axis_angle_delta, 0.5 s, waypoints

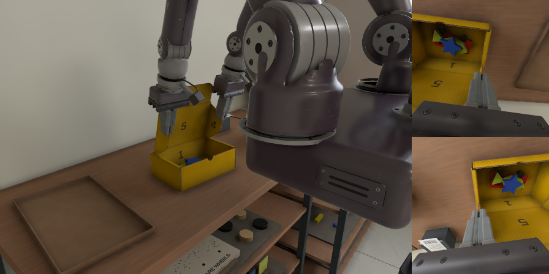R 480 -117 166, 28 4 -96, -8 100 2, 2. L 487 85 165, 27 -5 -96, 9 100 -3, 2. Base. Camera -161 549 428, 69 -64 -34, -68 -73 0

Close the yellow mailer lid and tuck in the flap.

right position: -0.6 0.9 -2.2; rotation: 0.40 -0.70 -0.59 18.4; gripper: 0.0
left position: -0.7 -0.9 -2.4; rotation: -0.46 -0.69 0.55 17.9; gripper: 0.0
base: 0.0 0.0 0.0
